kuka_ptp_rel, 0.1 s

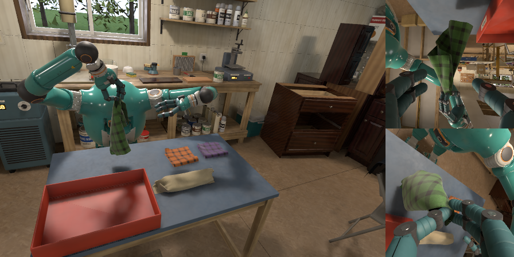R joints 143 54 -59 76 142 -105 -47, 418 -22 354, -36 43 -83, -45 69 56, 0, tips 0 -6 143, 12 6 145, -12 7 145. L joints 109 96 -57 103 -12 70 23, 448 155 287, -14 -93 -34, 99 -15 1, 67, tips 0 43 145, 12 -42 146, -12 -42 146. Torso joints 320. Base. Camera 1330 -113 689, -79 40 -46, 40 91 11

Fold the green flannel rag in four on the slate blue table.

R: PTP_REL {A1 -1.12, A2 0.66, A3 0.20, A4 0.34, A5 1.44, A6 1.08, A7 1.93}
L: GRIP(67.4)
